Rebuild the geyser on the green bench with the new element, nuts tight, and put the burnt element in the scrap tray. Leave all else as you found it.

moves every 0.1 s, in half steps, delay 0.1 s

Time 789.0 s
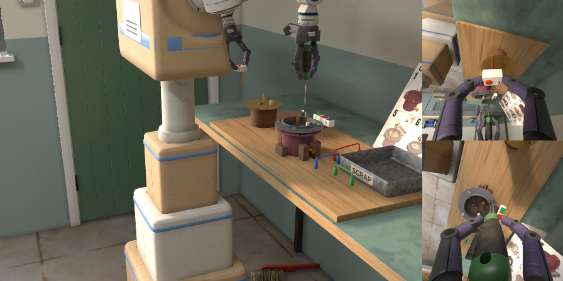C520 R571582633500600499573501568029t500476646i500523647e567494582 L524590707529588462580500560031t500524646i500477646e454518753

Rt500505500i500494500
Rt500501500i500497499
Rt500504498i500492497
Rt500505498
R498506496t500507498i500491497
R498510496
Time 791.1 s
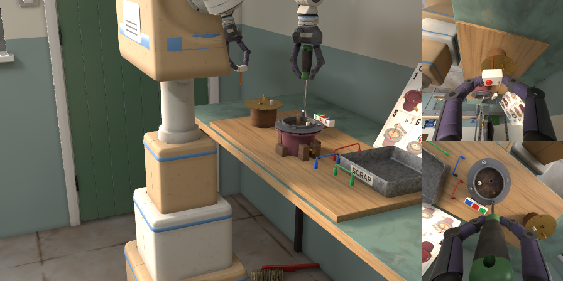C520 R570583633500600500414500551020t500481646i500518646e561484584 L524590707529588462580500560031t500524646i500477646e454518753

R498498496500376500500e498502505
R498500496500376500500e500504504
R498498496500374500500e500504504
R498498496500374500500e500504504
R499500498500374500500e498502505
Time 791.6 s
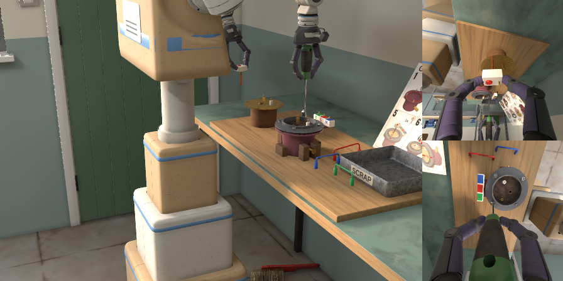C520 R570582633500600500416500446020t500481646i500518646e560483585 L524590707529588462580500560031t500524646i500477646e454518753

R499498498500376500500e498502505
R498498496500376500500e500504504
R498500496500374500500e499502503
R498498496500374500500e499502503
R498498496500374500500e499504503
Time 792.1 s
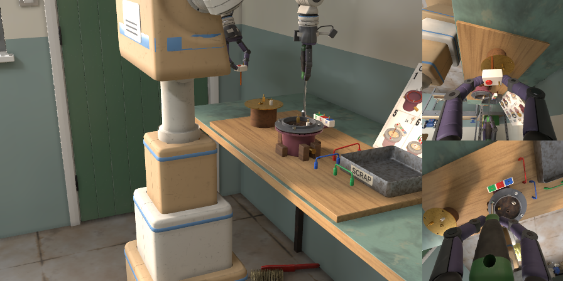C520 R570583633500600499511499401020t500481646i500518646e560482585 L524590707529588462580500560031t500524646i500477646e454518753

R499500498500376500500e499504503
R499498498500376500500e498502505
R498498496500376500500
R498500496500376500500
R498498496500384500500
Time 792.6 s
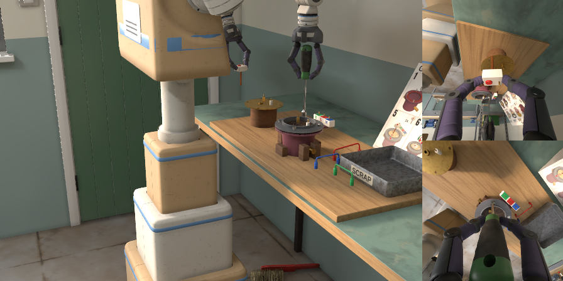C520 R570583633500600499594500465020t500481646i500518646e559482586 L524590707529588462580500560031t500524646i500477646e454518753

R498498496500424500500
R498500496501468502500
hold
hold
R498494496
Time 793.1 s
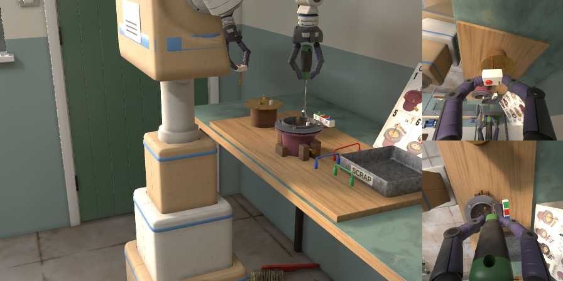C520 R570583633500600499598500520020t500481646i500518646e557479587 L524590707529588462580500560031t500524646i500477646e454518753

R498488496
R499478498
R498470496502502499500
R499466494502514499500
R502466490500532500500
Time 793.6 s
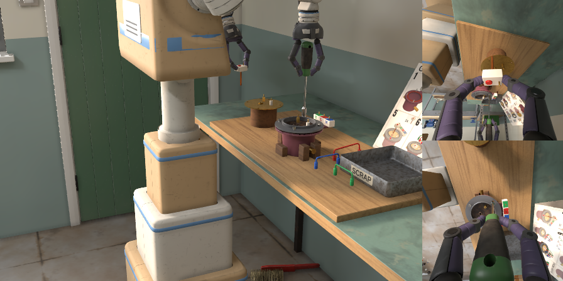C520 R571579633500600500598500519020t500481646i500518646e556477586 L524590707529588462580500560031t500524646i500477646e454518753

R505476487500566500500
R504486485500596500500
R507494481500614500500
R507498481500614500500
R506498480500618500500
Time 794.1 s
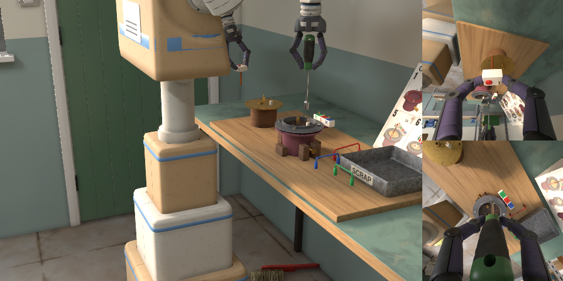C520 R572575630500600500591500459020t500481646i500518646e559477581 L524590707529588462580500560031t500524646i500477646e454518753

R508496479500614500500
R508496479500616500500
R509498481500616500500
R507498481500616500500e516518486
R507498481500618500500e513516485
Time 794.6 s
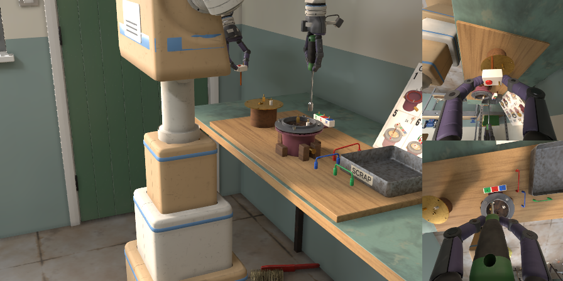C520 R574574626500600500511500401020t500481646i500518646e565482575 L524590707529588462580500560031t500524646i500477646e454518753

R506498480500618500500e513516485
R506498480500616500500
R506496480500618500500
R508498479500614500500e507508490
R508498479500616500500e504504489
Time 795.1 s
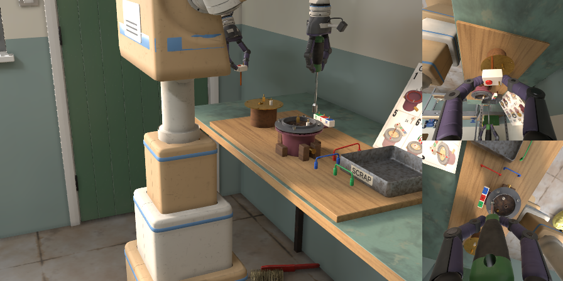C520 R577574622500600501420501440020t500481646i500518646e569486570 L524590707529588462580500560031t500524646i500477646e454518753

R507496481500616500500e500496491
R507496481500618500500e503502492
R509496481500618500500e502498490
R508498479500618500500e504502489
R507498481500616500500e502498490
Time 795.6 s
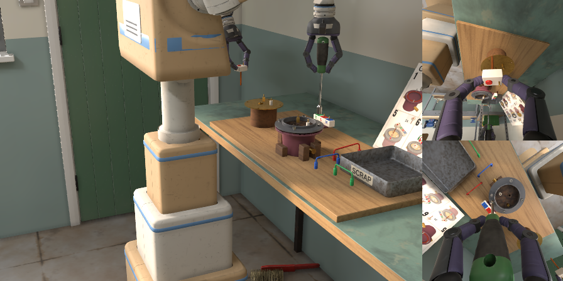C520 R579575617500600500407500538020t500481646i500518646e570486566 L524590707529588462580500560031t500524646i500477646e454518753

R507498481500614500500e502500490
R507498481500610500500e504504489
R505498482500588500500e500498491
R503498488500564500500e499496494
R501496493500536500500e499498498
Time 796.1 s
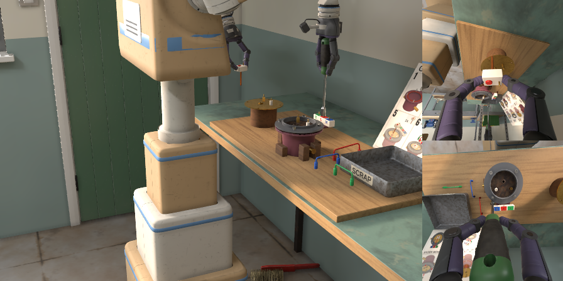C520 R581575613500600500477501597020t500481646i500518646e570486563 L524590707529588462580500560031t500524646i500477646e454518753

R500496496500514500500
hold
hold
R492504486508494499500
R486510478515486495500
